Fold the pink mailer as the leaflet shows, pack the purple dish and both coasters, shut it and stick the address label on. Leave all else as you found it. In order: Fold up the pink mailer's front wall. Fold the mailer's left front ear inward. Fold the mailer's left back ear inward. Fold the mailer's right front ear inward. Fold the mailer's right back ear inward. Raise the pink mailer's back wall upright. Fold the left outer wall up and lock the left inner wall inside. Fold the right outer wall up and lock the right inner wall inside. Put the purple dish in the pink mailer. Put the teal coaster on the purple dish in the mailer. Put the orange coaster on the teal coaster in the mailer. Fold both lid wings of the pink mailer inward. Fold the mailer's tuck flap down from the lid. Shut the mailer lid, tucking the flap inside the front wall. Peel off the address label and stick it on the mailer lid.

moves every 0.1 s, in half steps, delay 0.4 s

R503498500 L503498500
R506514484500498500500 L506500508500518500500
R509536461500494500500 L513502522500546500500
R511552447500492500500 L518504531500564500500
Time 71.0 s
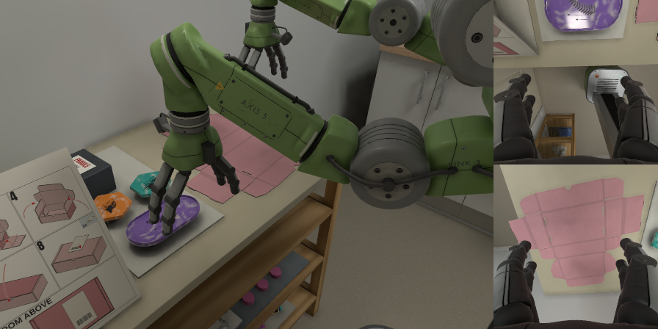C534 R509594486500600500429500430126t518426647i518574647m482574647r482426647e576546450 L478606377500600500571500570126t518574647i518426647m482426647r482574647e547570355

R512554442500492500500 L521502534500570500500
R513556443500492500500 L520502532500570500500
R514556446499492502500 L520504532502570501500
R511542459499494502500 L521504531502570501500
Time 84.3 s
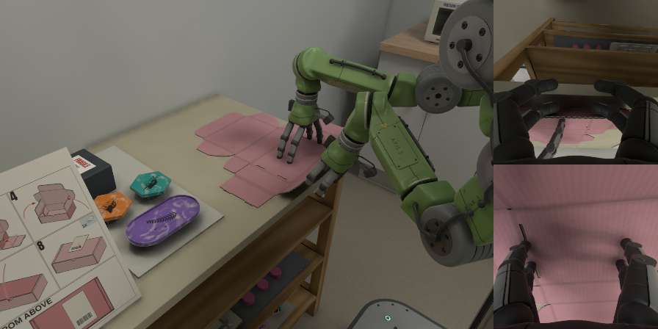C534 R541647488499600501431500427126t519426647i518574647m482573647r482426647e613588460 L549647446473594522435500424046t518531631i518469631m482469631r482531631e585606360

L464504532
L467514529
Rt500503501i500493502r500501501 L473524526
Rm500498500 L479524519
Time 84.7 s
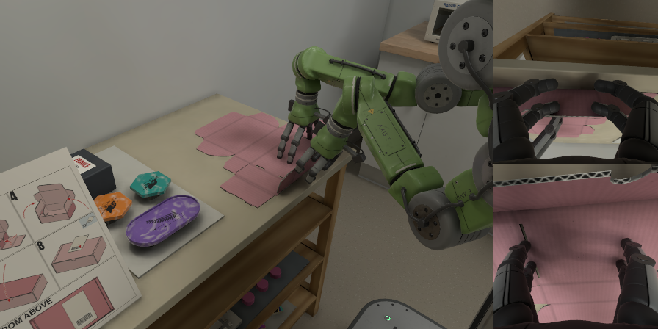C534 R541647488499600501431500427126t518426647i518574647m482574647r482426646e613588460 L542642452474594522435500424046t518531631i518469631m482469630r482531631e583605369

L490516510m500500501
Rt500503501 L502506486497500497500t500503504i500495505m500495508r500506507
L518494451496500493500t500507510i500491512m500487517r500509514
Rm500498501r500502501 L521490421493500490500t500513515i500488514m500482519r500519518
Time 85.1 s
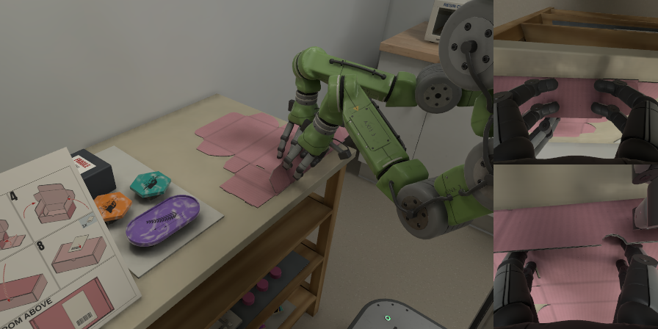C534 R541647488499600501431500427126t518426647i518574646m482574647r482426646e613588460 L535644457473594522436500423046t518531631i518469631m482469630r482531630e580606376

Rt499503501i500493503 L512494408490500488500i500490510m500485514r500513512
L491500407487500488500m500494506r500504504e527492465
L469500411487500488500m500503499r500498499e524494486
L449500420488500489500m500505496e516496507
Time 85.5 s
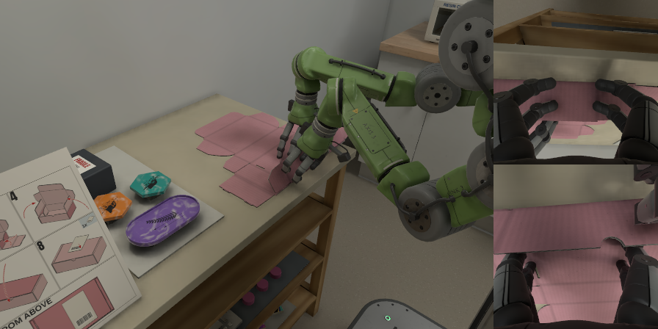C534 R541647488499600501431500427126t519426646i518574646m482574646r482425646e612588460 L536644453475594521436500423055t518535635i518464637m482463637r482536637e582606372

Rt500503501 L438500434491500492500t500501500m500504497r500499499
Rr500503501 L434500460
Ri500492503 L432500494499500501500t500501500
L436498528503500508500
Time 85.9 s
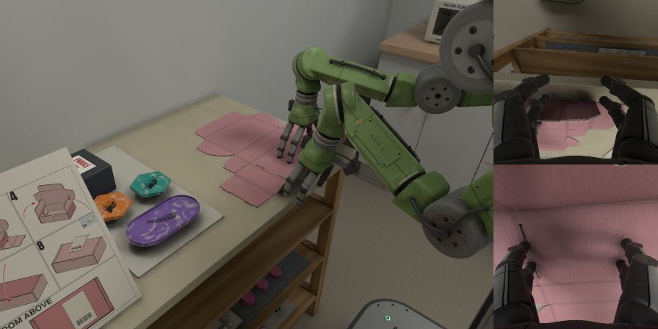C534 R541647488499600501431500427126t518426646i518574646m482574646r482426647e613588460 L535643433483597515435500424075t518545647i518454647m482450650r482547647e588604364

Rt500503502 L442498550508498512500
L450498565510498512500
Rm500498502 L460496575509500511500
L477494577506500508500
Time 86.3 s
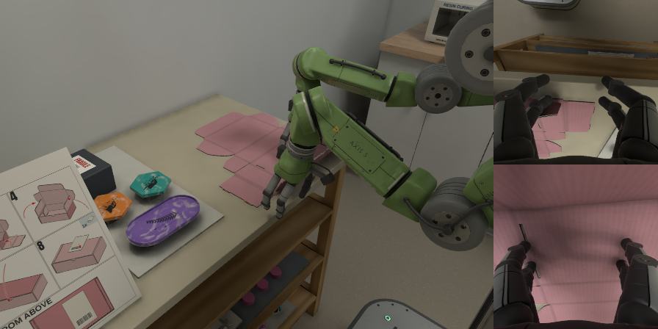C534 R541647488499600501431500427126t518426646i518574646m482574646r482426647e613588460 L521643424487598512435501424076t518546647i518454647m482454647r482546647e586604370

Rm500499501 L496494578504500507500m500499499
Rt500504501 L518496574
L542500564
L523500537500500497500t500495496i500505495m500506495r500494495
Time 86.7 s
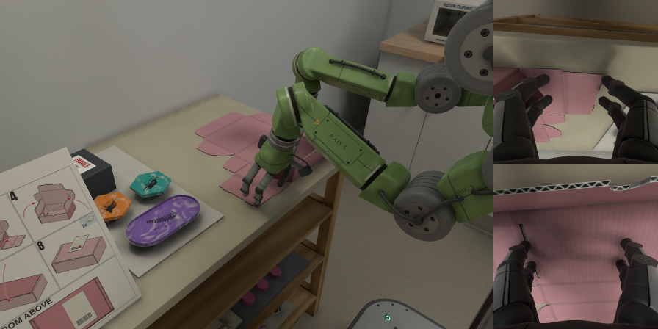C534 R541647488499600501431500427126t518426647i518574646m482574647r482426646e613588460 L510643437479596518436500424076t518546647i518454647m482455647r482546647e577606377

Ri500492503 L465494503498500496500t500491491i500511488m500512488r500489488
L425494495495500490500t500488486i500513485m500513486r500487485
L421502517492500482500t500489492i500504500m500504500r500496500
L431510542488502475500t500488498i500514498m500514498r500486498
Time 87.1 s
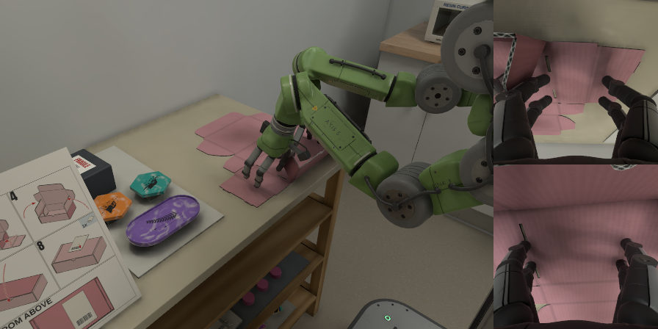C534 R541647488499600501431500427126t519426646i518574646m482574647r482426646e613588460 L513642452476595520436499424076t518546647i518454647m482454646r482546647e574606383

Rm500498500 L438516560486502471500t500482496i500527491m500527491r500473491
L453522560488500472500t500507501i500499493m500499493r500501493
Rt500504502 L468532546491500481500t500509497i500490497m500490497r500510497
Rr500503501 L484530529494502489500t500499498i500498501m500498501r500502501
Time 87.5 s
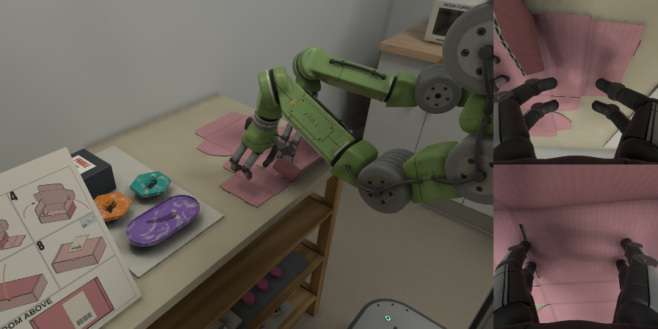C534 R541647488499600501431500427126t518426646i518574646m482574647r482426647e613588460 L502642454484597517436502424050t518532634i518467635m482467635r482533635e564602391

L496516513t500492497i500503500m500503500r500497500
Rt499504502 Lt500499498i500499499m500498499r500502499
Lt500507499i500492499m500492499r500508499
Lm500492500r500508500
